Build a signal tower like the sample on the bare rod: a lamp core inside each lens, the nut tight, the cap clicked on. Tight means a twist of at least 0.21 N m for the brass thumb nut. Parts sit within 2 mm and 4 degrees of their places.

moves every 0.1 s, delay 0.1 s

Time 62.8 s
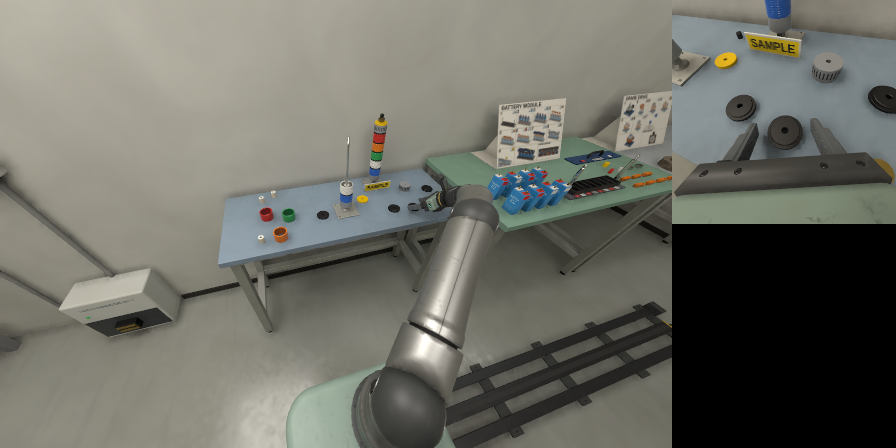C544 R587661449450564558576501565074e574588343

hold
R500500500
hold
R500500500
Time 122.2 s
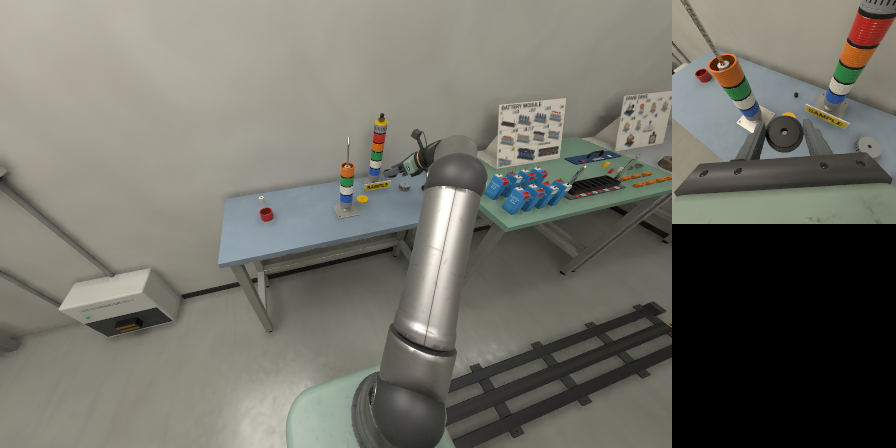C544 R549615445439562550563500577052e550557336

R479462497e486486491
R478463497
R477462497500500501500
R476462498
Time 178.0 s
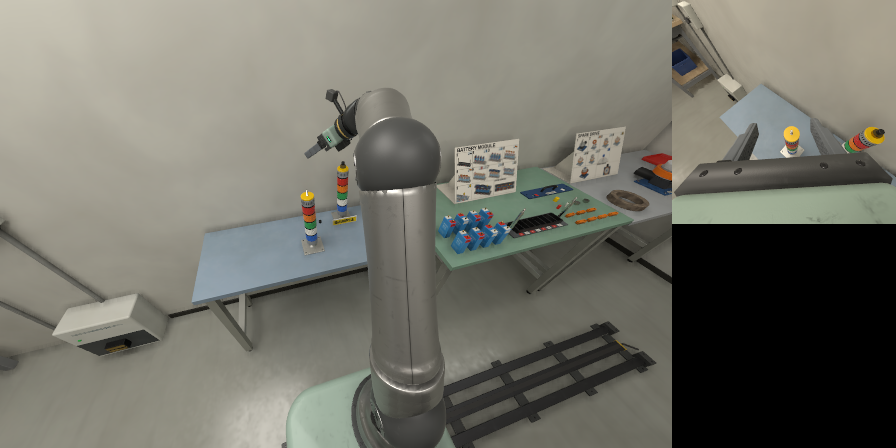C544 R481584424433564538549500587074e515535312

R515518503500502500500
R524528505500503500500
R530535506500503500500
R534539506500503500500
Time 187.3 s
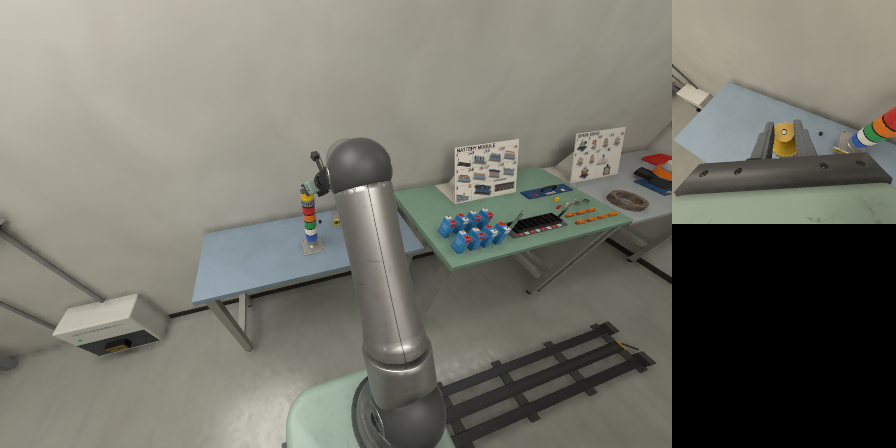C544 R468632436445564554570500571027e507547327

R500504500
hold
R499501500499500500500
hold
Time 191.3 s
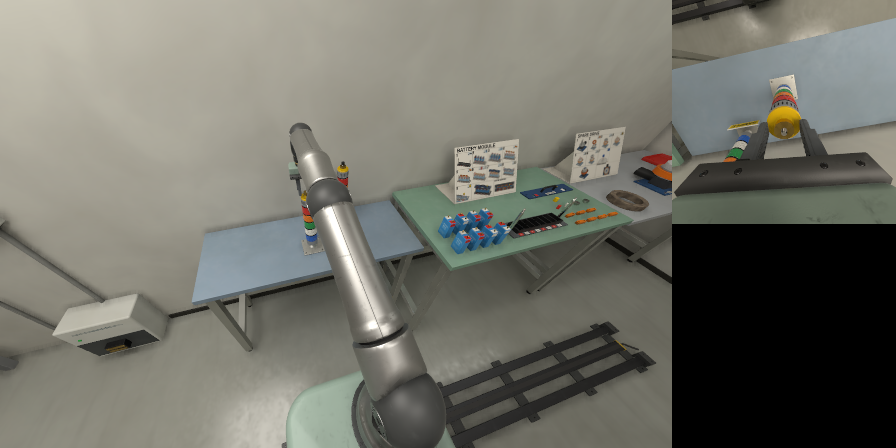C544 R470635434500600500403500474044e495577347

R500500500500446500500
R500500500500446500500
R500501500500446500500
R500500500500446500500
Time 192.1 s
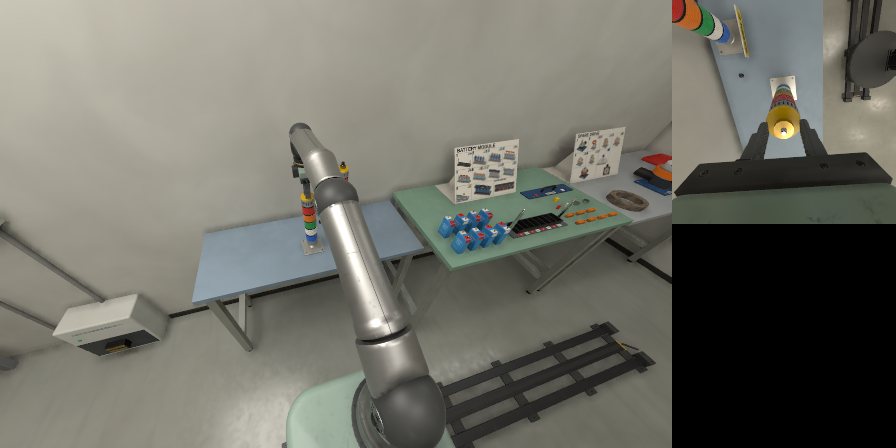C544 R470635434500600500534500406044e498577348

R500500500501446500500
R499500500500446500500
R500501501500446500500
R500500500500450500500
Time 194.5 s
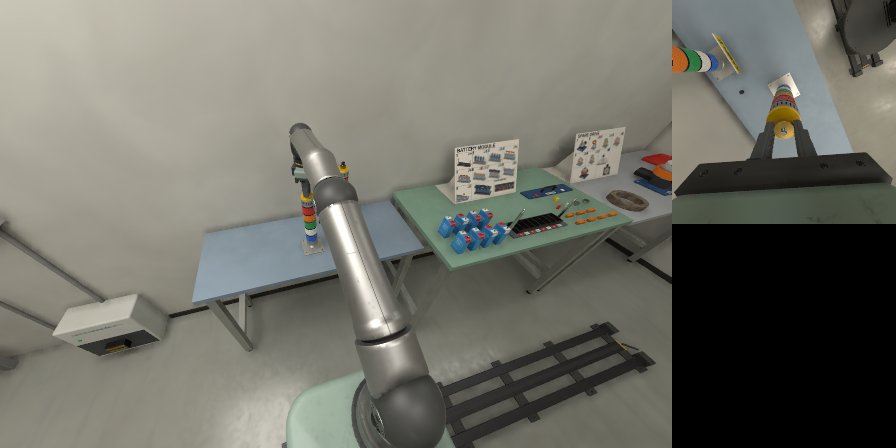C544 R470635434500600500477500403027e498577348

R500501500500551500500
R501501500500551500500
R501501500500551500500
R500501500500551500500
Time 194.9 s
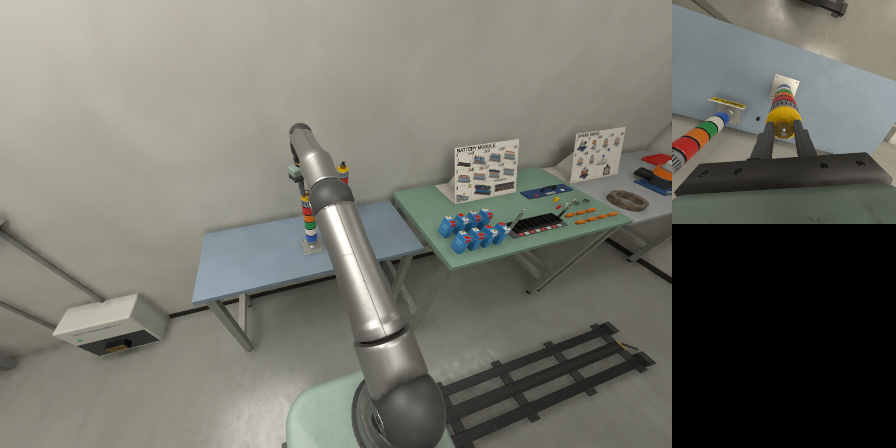C544 R470635434500600500415500447027e496577347

R500501500500552500500
R500501500500552500500
R500501500500551500500e493503498
R500502500500551500500
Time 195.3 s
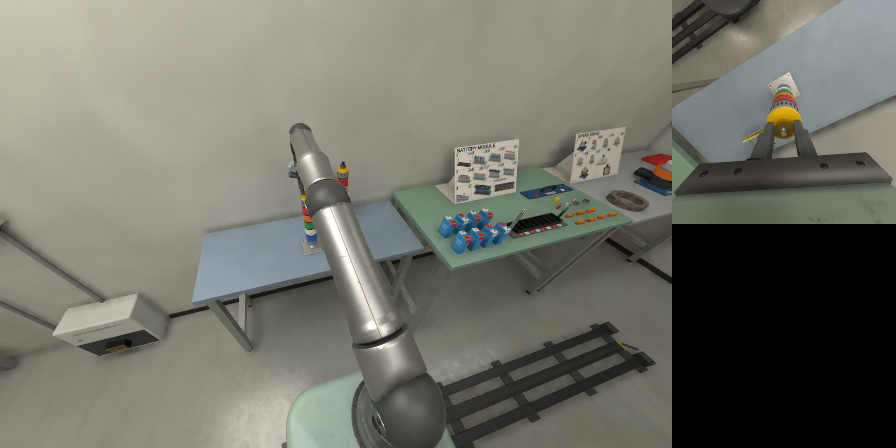C544 R470635434500600500403500523027e494578347

R500502500500551500500
R500502500500552500500
R500502500500552500500
R500502500500551500500
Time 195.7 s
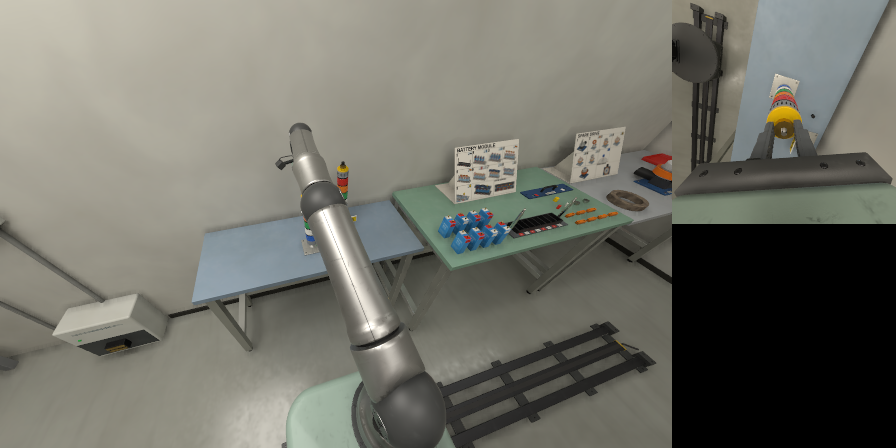C544 R470635434500600500447500585027e491578346

R500502500500551500500
R500502500500551500500
R500502500500551500500
R500502500500552500500
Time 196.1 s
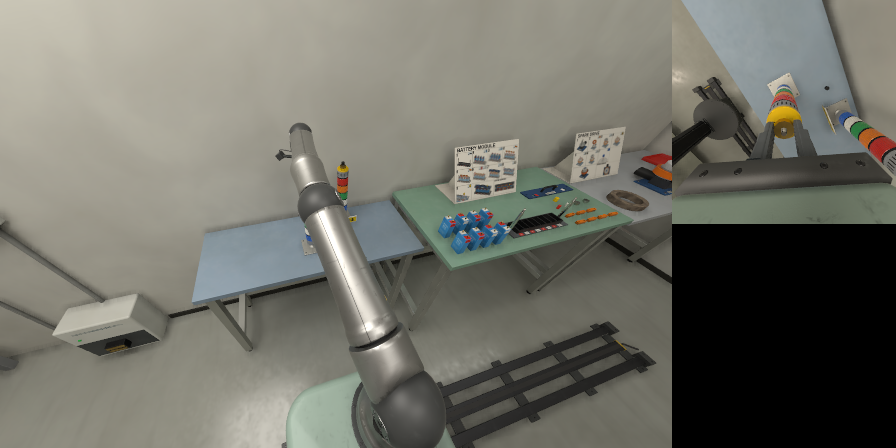C544 R470635434500600500522500598027e490579346

R500502500500552500500
R500502500500551500500
R500502500500548500500
R500502500500530500500
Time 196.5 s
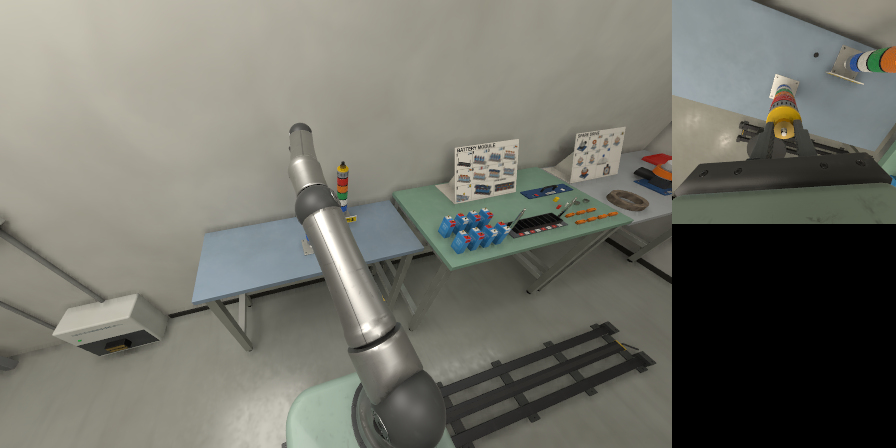C544 R470635434500600500584500554027e489580345

hold
hold
hold
R500502500500500500513
hold
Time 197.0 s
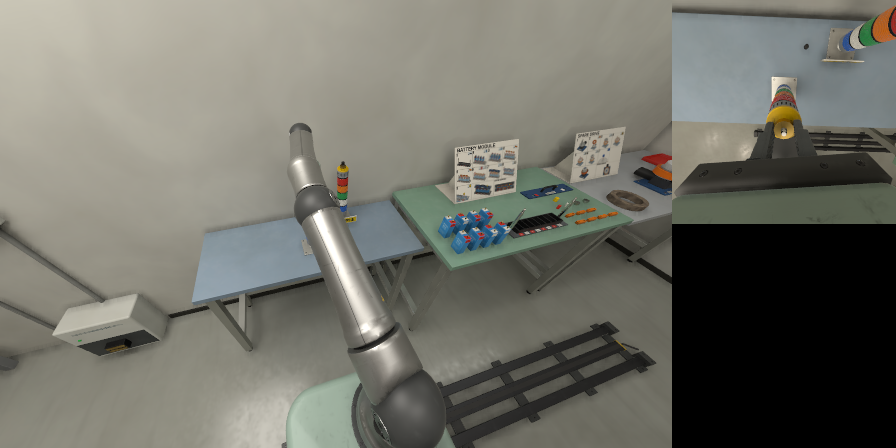C544 R470635434500600500592500539027e488580345

hold
hold
R500499500500487500500
R500499500500465500500
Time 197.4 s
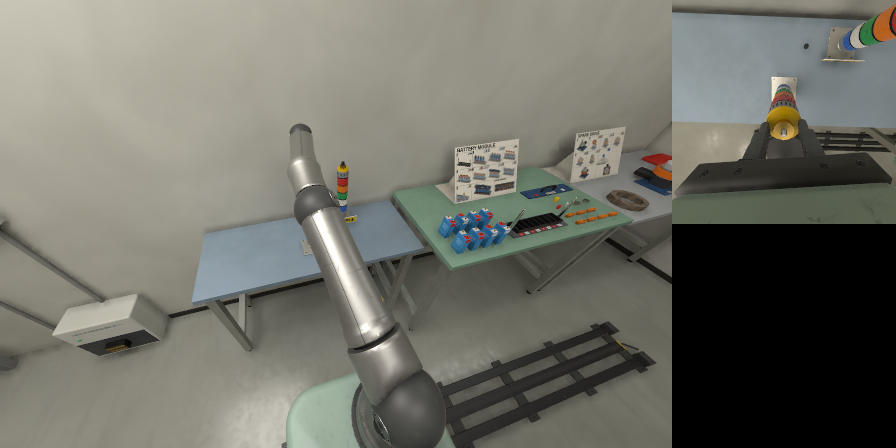C544 R470635434500600500591500541040e488580345

R500500500500451500500
R500500500500446500500e501499500
R500500500500446500500
R500500500500446500500
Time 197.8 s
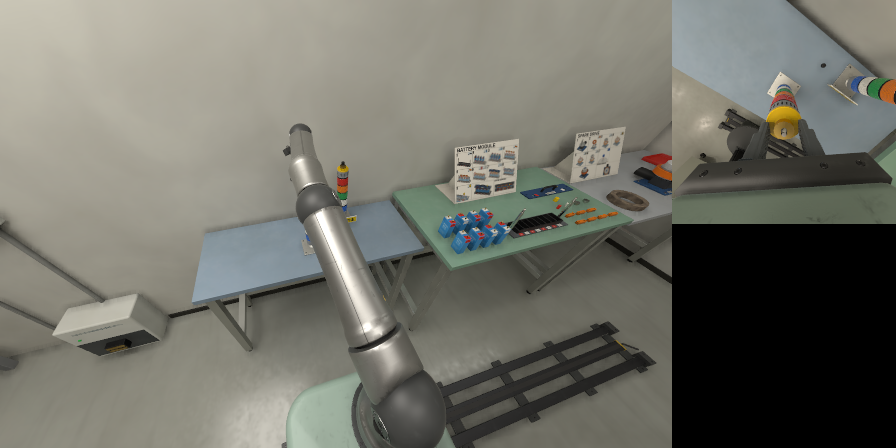C544 R470635434500600500550500587040e489580345

R501499500500446500500
R501499500500446500500
R500500500500446500500
R499501500500446500500
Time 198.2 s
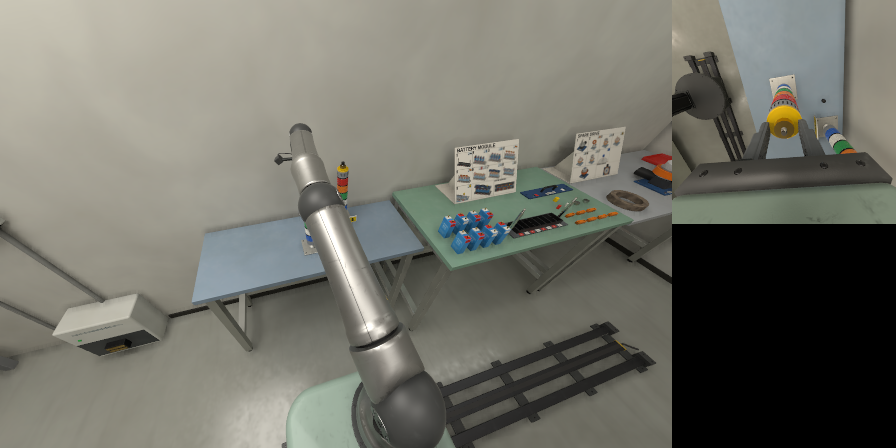C544 R470635434500600500470500596040e491578346

R500501500500446500500
R500500500500446500500
R500499500499446500500
R500500500500446500500
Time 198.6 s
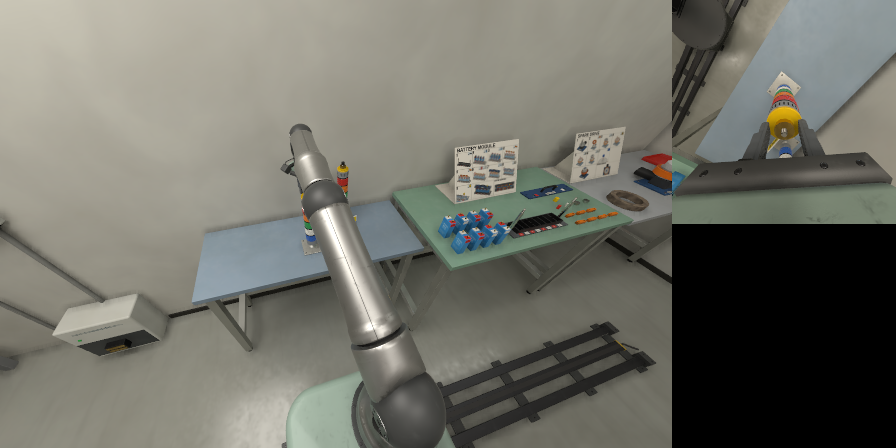C544 R470635434500600501410500543040e493577346

R500500500500446500500
R500499499500446500500
R500501500500446500500
R500500500500446500500
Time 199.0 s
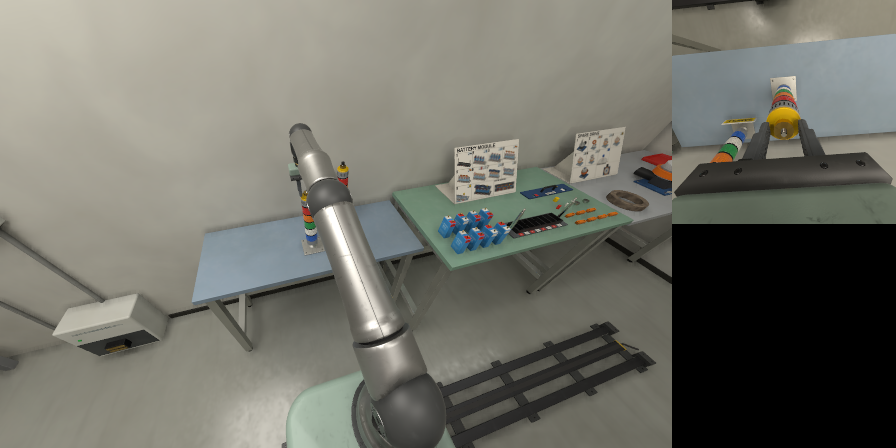C544 R470635434500600500407500463040e495577347

R500500500500446500500
R500500500500446500500e501501501
R500500500500447500500
R499500500500446500500
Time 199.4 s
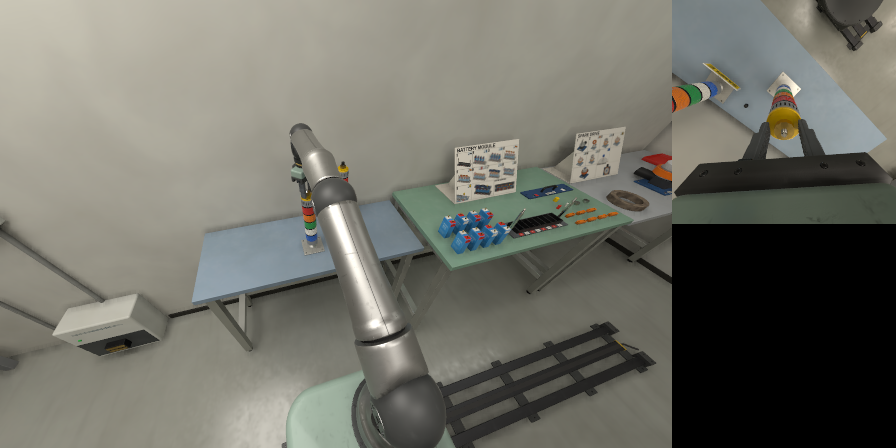C544 R470635434500600500464500407040e497577347

R501500501500446500500
R501500500500446500500
R500500500501446500500
R500500500501446500500
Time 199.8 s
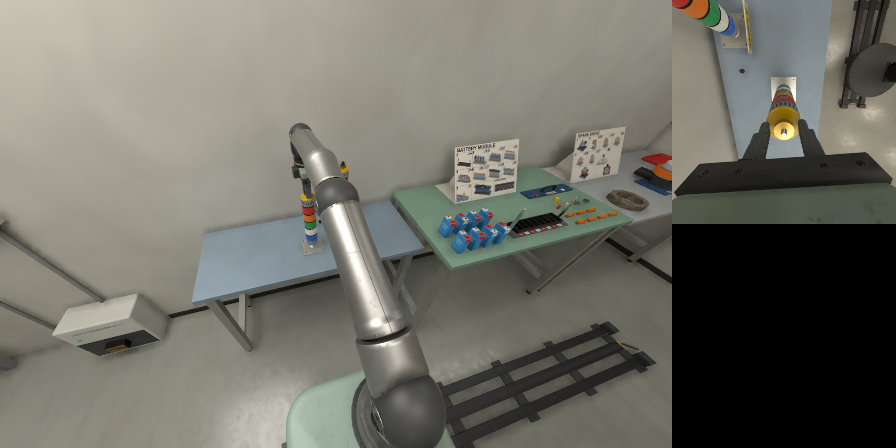C544 R470635434500600500543500410040e499577348

R500500500500446500500
R500500500500446500500
R500500500500459500500
R499500500500480500500
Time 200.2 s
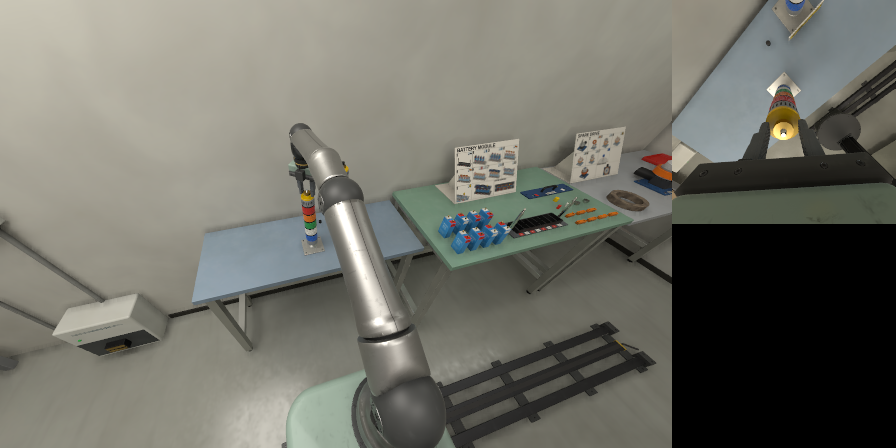C544 R470635434500600500596500471040e501577349

hold
R500500500
R500499500500501500476
R500500500
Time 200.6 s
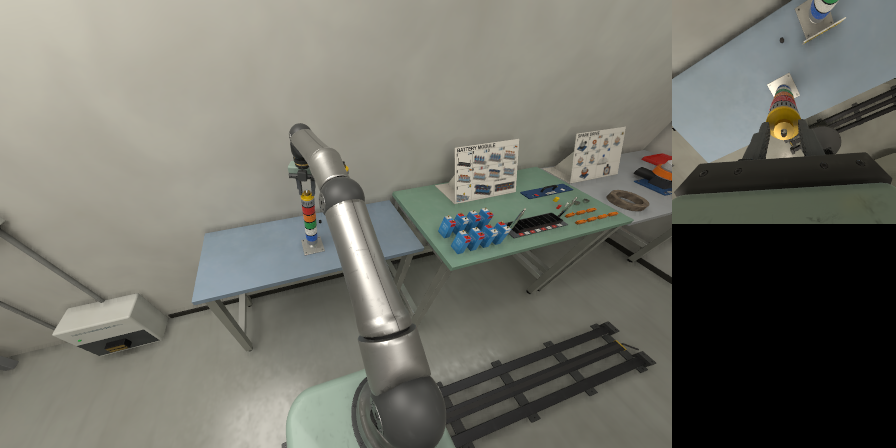C544 R470635434500600500599500488040e501577349

hold
hold
R500501500500512500500
R500501500500534500500
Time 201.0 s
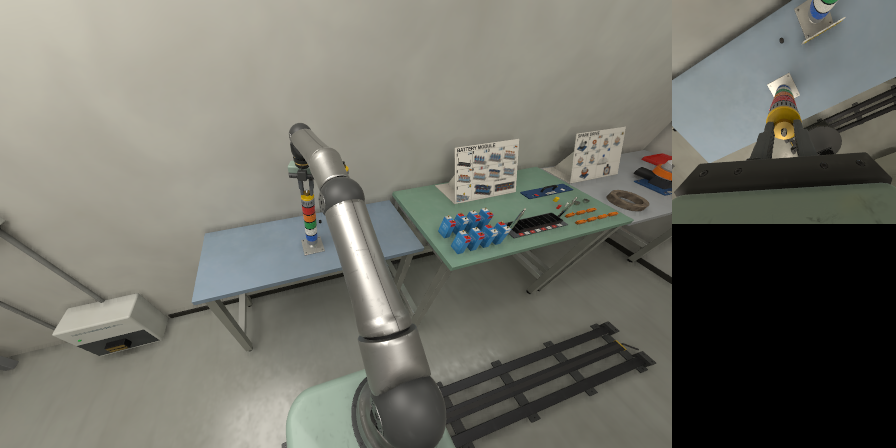C544 R470635434500600500599500488027e501577349

R500501500500549500500
R500501500500554500500
R500501500500554500500
R500501500500554500500
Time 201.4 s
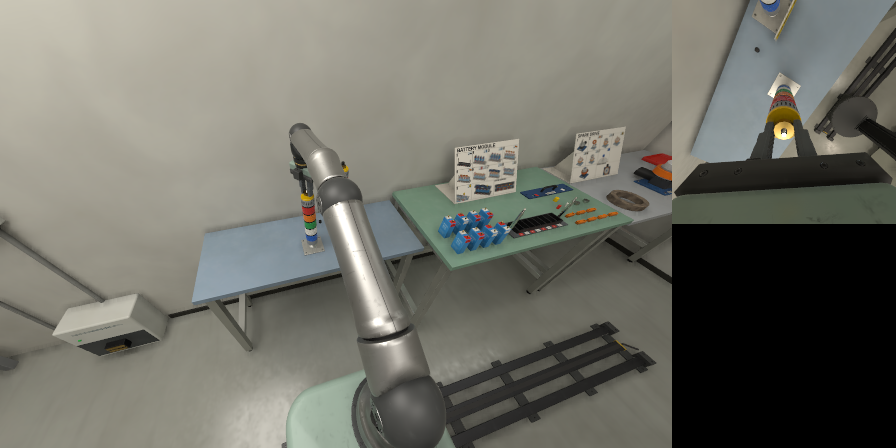C544 R470635434500600500572500430027e500577349

R500501500500554500500
R500501500500554500500
R500501500500555500500
R500501500500554500500
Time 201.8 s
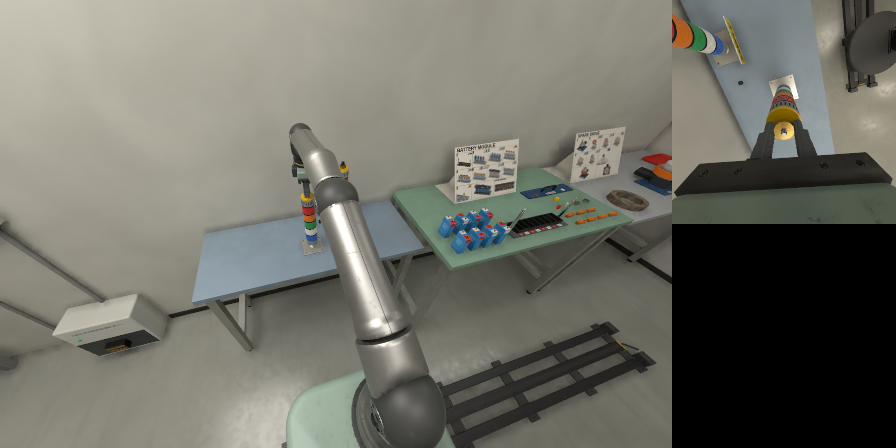C544 R470635434500600500498500400027e498577348

R500501500500554500500
R500501500500554500500
R500501500500554500500
R500501500500554500500
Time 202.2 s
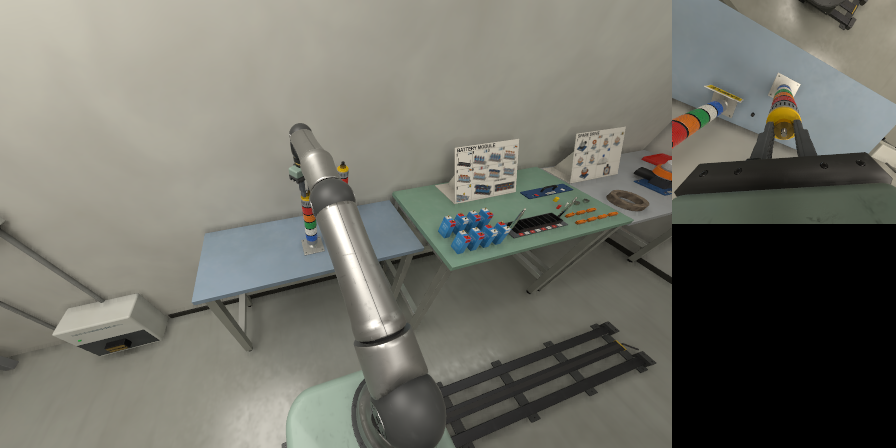C544 R470635434500600500419500442027e496577347

R500501500500555500500
R500501500500554500500
R500501500500554500500e492502498
R500501500500554500500
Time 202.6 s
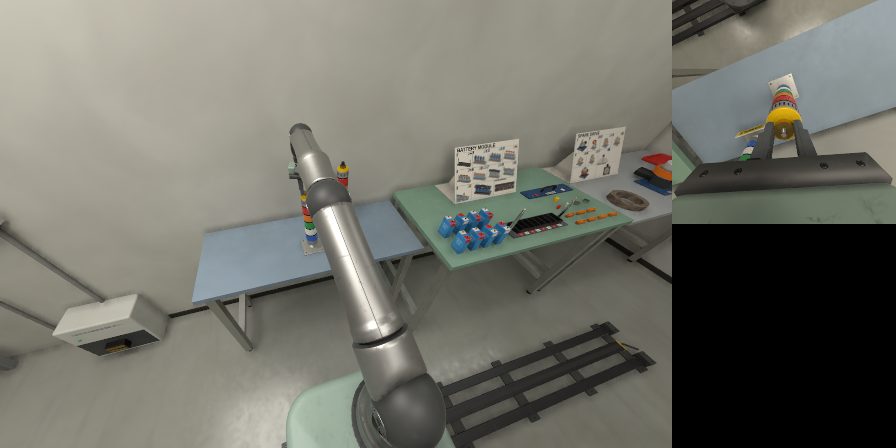C544 R470635434500600500400500510027e494577347

R500501500500554500500
R501501500500554500500
R501501500500554500500
R501501500500555500500
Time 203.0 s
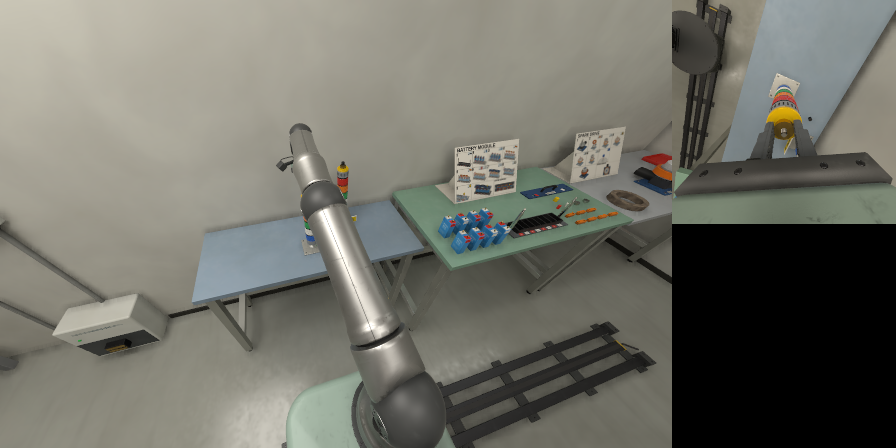C544 R470635434500600500440499580027e491578346

R501501500500554500500
R501501500500554500500
R501501500500555500500
R501501500500554500500
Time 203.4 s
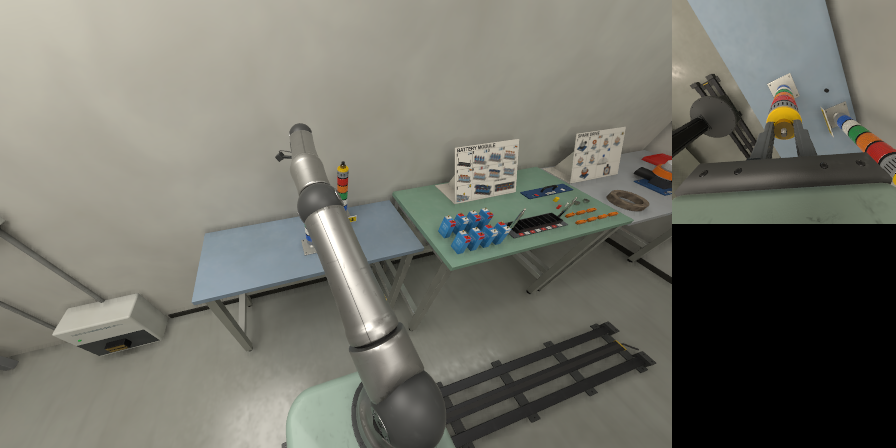C544 R470635434500600501518500598027e490579345

R501501500500554500500
R501501500499554500500
R501501500499542500500
R500501500500520500500
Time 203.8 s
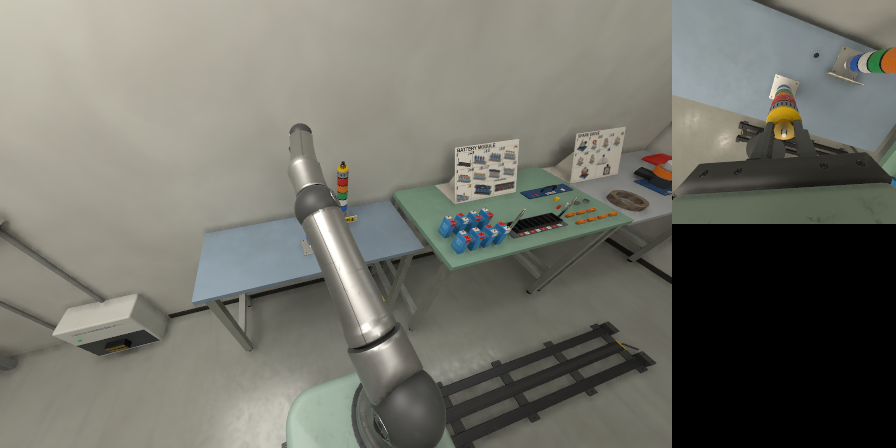C544 R470635434500600500584500554027e488580345

hold
hold
R501501500500500500513
hold
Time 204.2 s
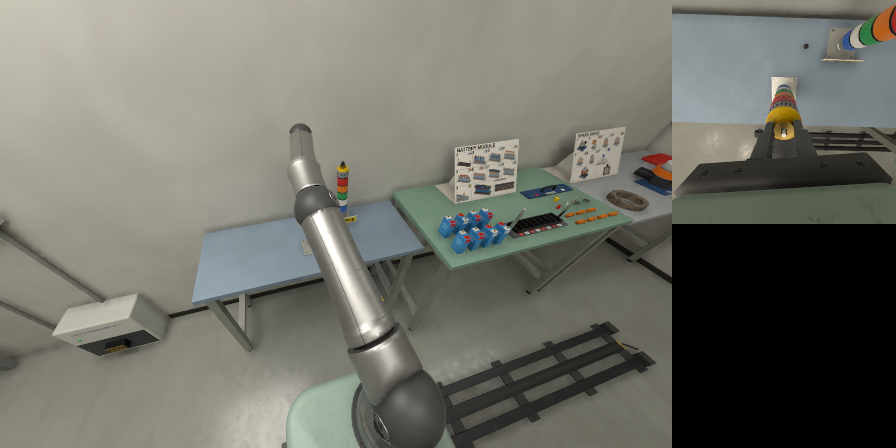C544 R470635434500600500592500538027e488581345

hold
hold
R499500500500496500500
R500500500500477500500
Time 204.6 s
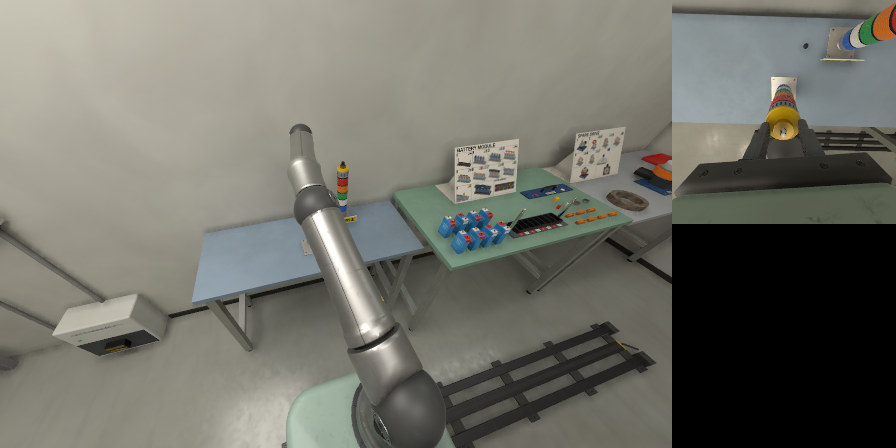C544 R470636434500600500593500538040e488580345

R500500500500457500500
R500499500500447500500
R500499500500446500500e501499500
R500500500500446500500
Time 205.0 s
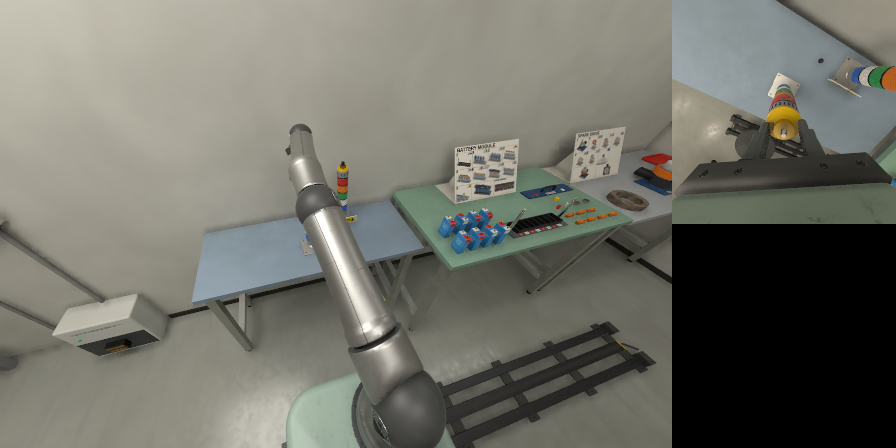C544 R470636434500600500559500580040e489580346

R499500500500446500500
R500500500500446500500
R501500500500446500500
R500500500499446500500
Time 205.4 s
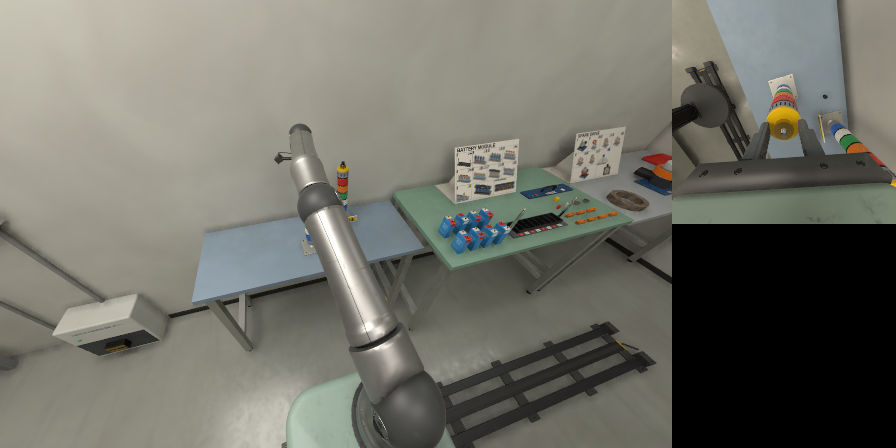C544 R470635434500600501481499598040e490579346

R500500500499446500500
R500500500500446500500
R500500499500446500500
R500500500500446500500
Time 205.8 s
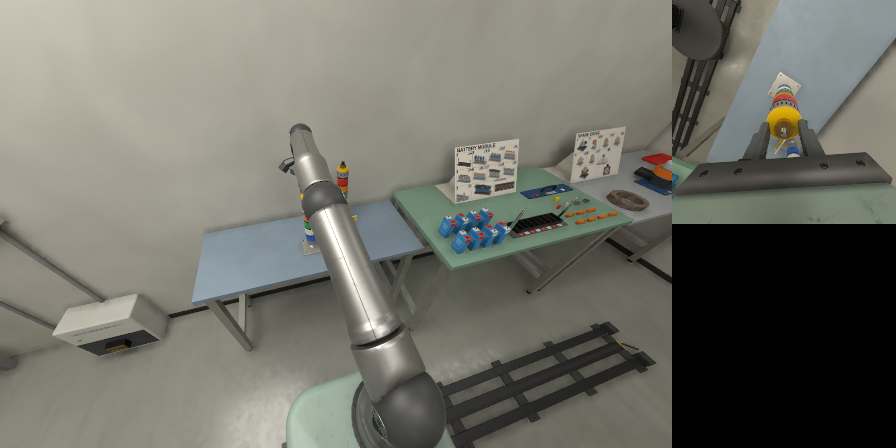C544 R470635434500600500415500553040e492578346

R500500500500446500500
R500499500500446500500
R499500500500446500500
R500501500500446500500
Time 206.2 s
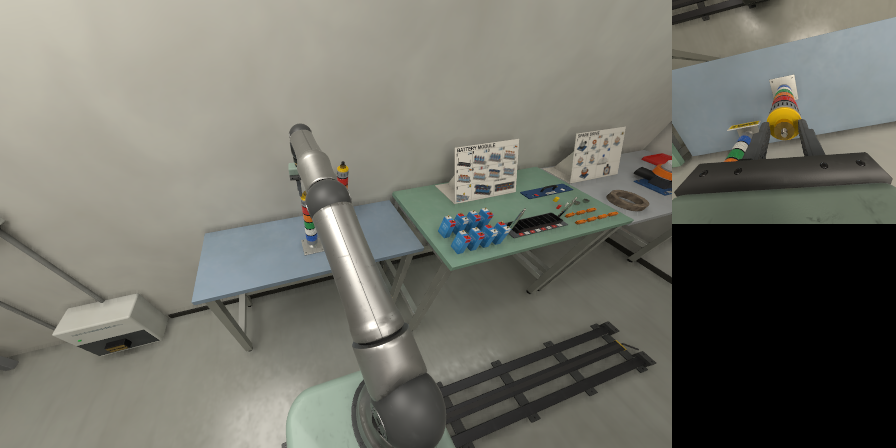C544 R470635434500600501403500474040e495577347

R501500500500446500500
R500500500500446500500
R500500500500446500500
R500500500500446500500
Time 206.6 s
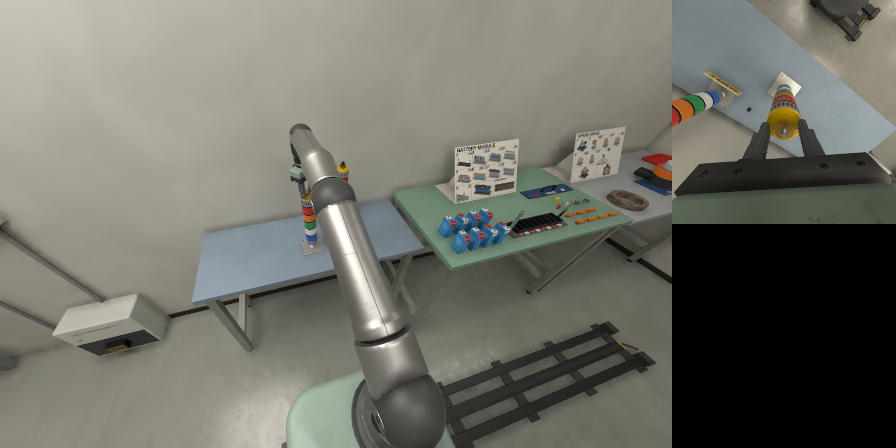C544 R470635434500600500453500412040e497577347

R500500500500446500500
R500501500500446500500e501501501
R500500500500446500500
R499499500500446500500
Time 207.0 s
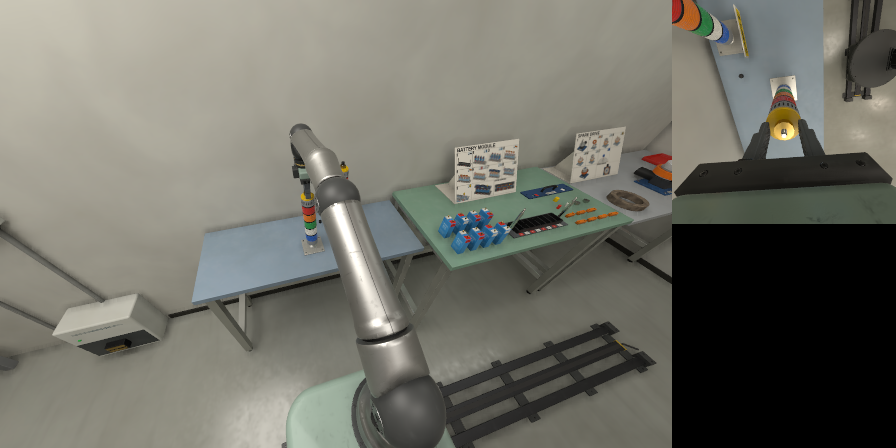C544 R470635434500600500543500410040e499577348

R501500500500446500500
R500500500500446500500
R500500500501450500500
R500500500500469500500
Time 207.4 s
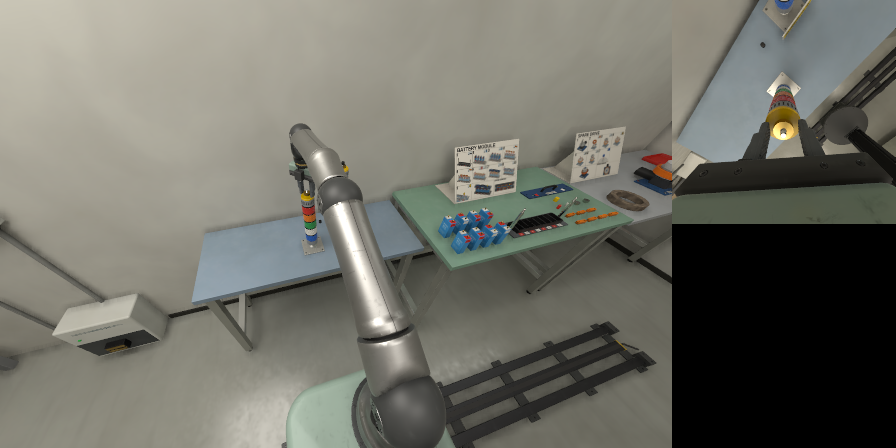C544 R470635434500600500592500460040e500577349

R500499500500489500500
hold
R500500500500500500476
hold
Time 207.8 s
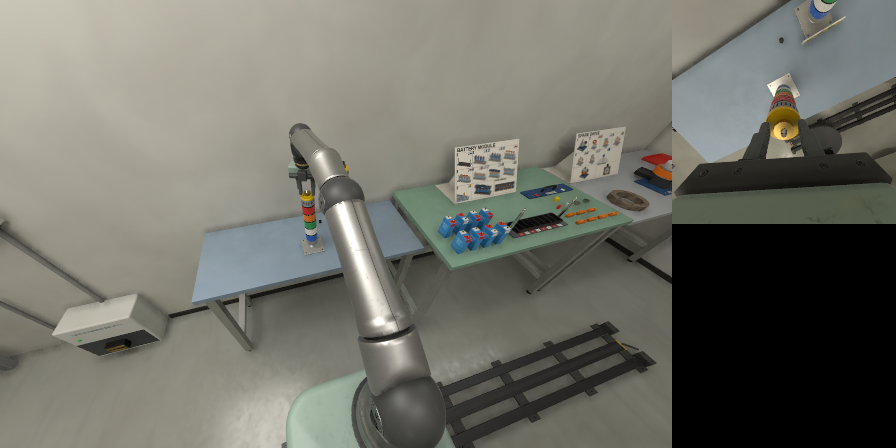C544 R470635434500600500599500487040e501577349

R501501500500501500500
hold
R500501500500504500500
R500501500500523500500
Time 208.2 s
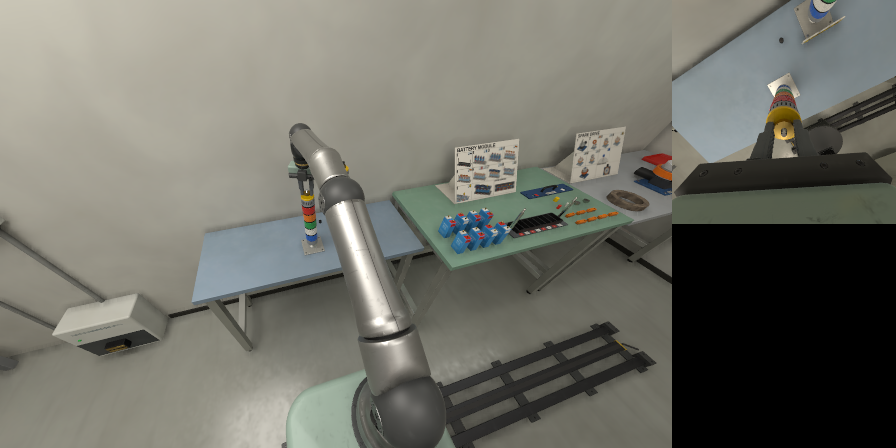C544 R470635434500600500599500487027e501577349

R500501500500543500500
R500501500500552500500
R500501500500554500500
R500501500500554500500
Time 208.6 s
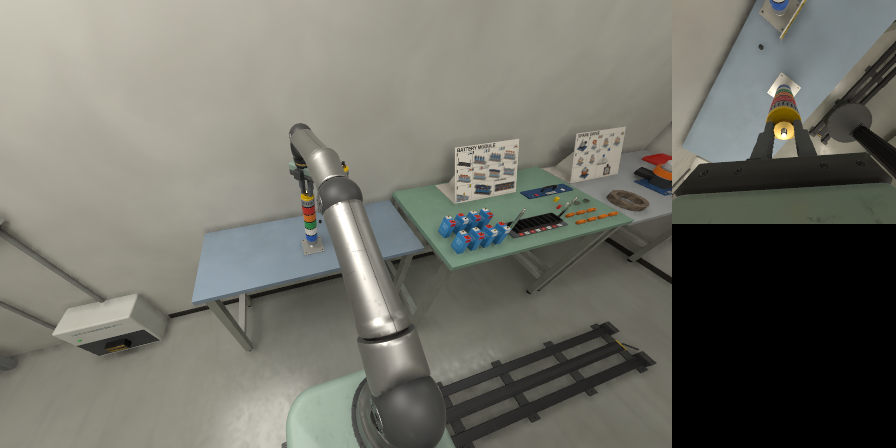C544 R470635434500600500578500438026e500577349

R500501500500554500500
R500501500500554500500
R500501500500554500500
R500501500500554500500
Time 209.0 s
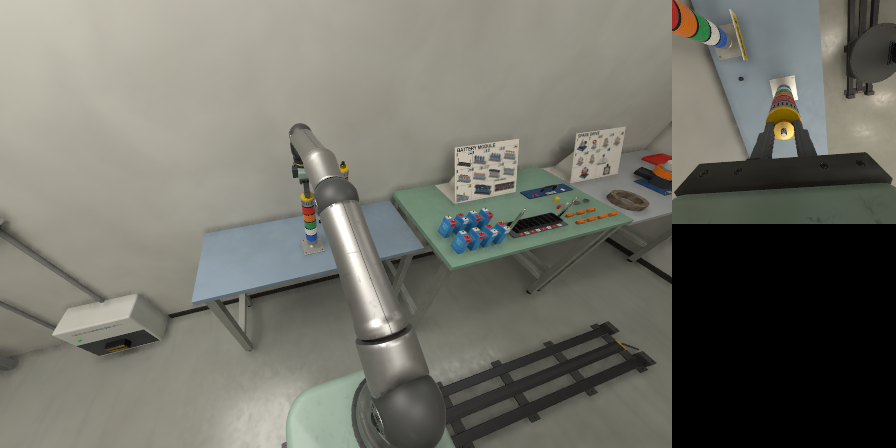C544 R470635434500600500507500400026e498577348

R500501500500554500500
R500501500500554500500
R500501500500554500500
R500501500500554500500
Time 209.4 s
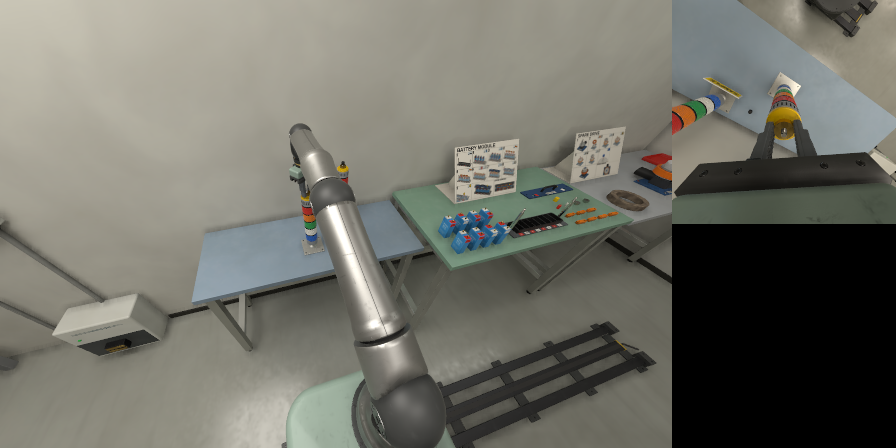C544 R470635434500600500432500427026e496577347

R500501500500554500500
R500501500500554500500
R500501500500554500500
R500501500500554500500
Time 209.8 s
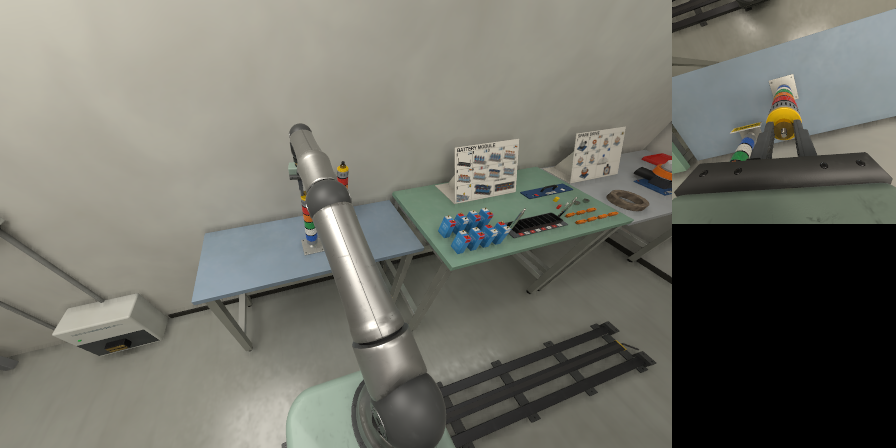C544 R470635434500600500400500500026e494577347

R500501500500554500500
R500501500500554500500e492502498
R501501500500554500500
R501501500500554500500
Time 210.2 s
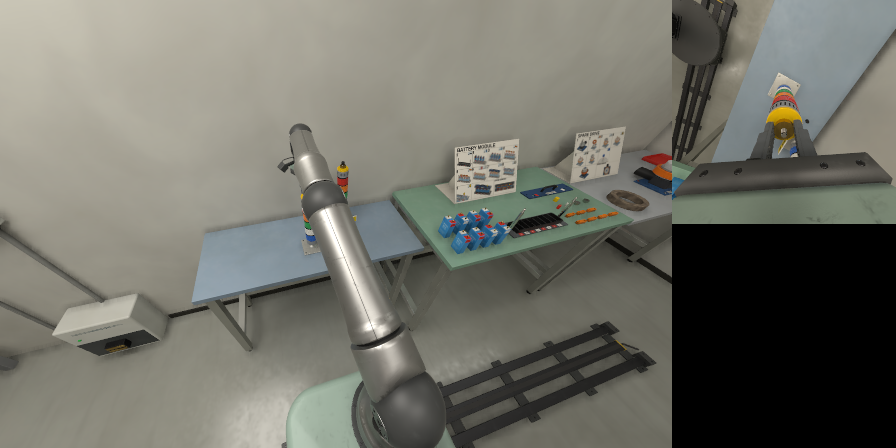C544 R470635434500600500432500573026e492578346

R501501500500554500500
R500501500500554500500
R500501500500554500500
R501501500500554500500
